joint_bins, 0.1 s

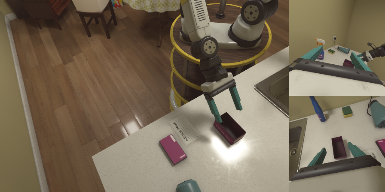R joints 3 26 20 117 60 8 87, 645 61 106, 49 49 -72, 71 -71 0, 86. L joints 51 -2 -5 144 100 74 26, 483 317 269, 95 -30 -7, -31 -95 -4, 110. Camera 1065 -72 785, -52 -24 -82, -27 96 -11

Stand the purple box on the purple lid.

136 136 139 126 130 120 121 199 128 128 128 128 128 128 128 255
